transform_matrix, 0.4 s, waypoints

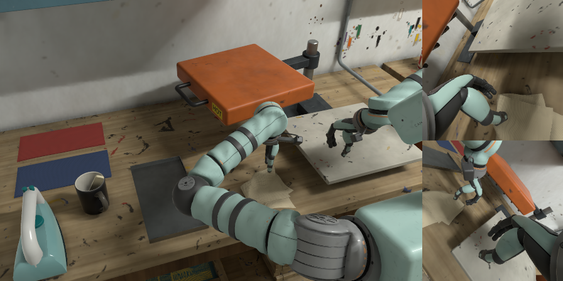R 417 -30 153, 0 -1 -100, 98 17 0, 32, tips 13 17 105, 18 61 105, 3 62 105. L 509 122 62, -22 12 -97, -86 45 25, 40, tips 13 -13 104, 18 -66 105, 3 -66 105. Camera -271 556 832, 75 -24 -61, -32 -95 -1
right matrix: -0.173 0.985 -0.001 0.417 0.985 0.173 -0.008 -0.030 -0.007 -0.002 -1.000 0.153; gripper: 0.032; thumb: 0.013 0.017 0.105; index: 0.018 0.061 0.105; middle: 0.003 0.062 0.105
left matrix: -0.466 -0.856 -0.223 0.509 -0.885 0.450 0.120 0.122 -0.002 0.253 -0.967 0.062; gripper: 0.040; thumb: 0.013 -0.013 0.104; index: 0.018 -0.066 0.105; middle: 0.003 -0.066 0.105

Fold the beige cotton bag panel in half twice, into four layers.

right middle: 0.003 0.061 0.105
left matrix: -0.430 -0.875 -0.221 0.509 -0.903 0.416 0.111 0.122 -0.006 0.247 -0.969 0.035; gripper: 0.041; index: 0.017 -0.065 0.105
